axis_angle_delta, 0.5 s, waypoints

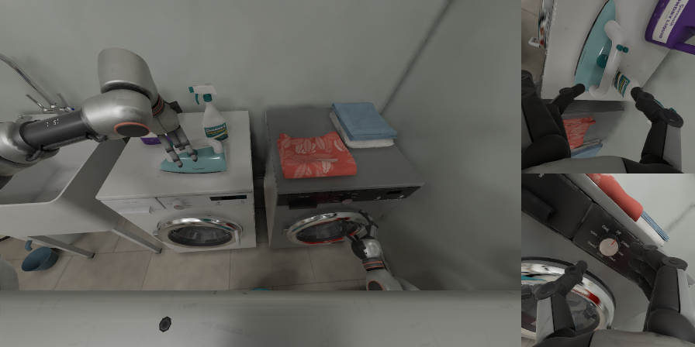R 405 -366 777, 100 7 0, 5 -74 67, 62, tips 0 -41 145, 23 38 146, 0 39 146, -23 38 146. L 558 263 1076, 45 9 -89, 79 42 44, 69, tips 0 44 144, 23 -102 129, 0 -43 146, -23 -103 129. Base. Head 0 52. Camera 125 0 1427, 61 0 -79, 0 -100 0

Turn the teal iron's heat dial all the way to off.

right position: 0.1 0.0 0.0; rotation: 0.67 -0.16 0.73 0.2; gripper: 6.2; thumb: 0.0 0.0 0.0; index: 0.0 0.0 0.0; middle: 0.0 0.1 0.0; ring: 0.0 -0.1 0.0
left position: -0.2 0.0 0.1; rotation: 0.66 0.37 0.65 0.2; gripper: 7.0; thumb: 0.0 0.0 0.0; index: 0.0 0.0 0.0; middle: 0.0 0.0 0.0; ring: 0.0 0.0 0.0
base: 0.0 0.0 0.0
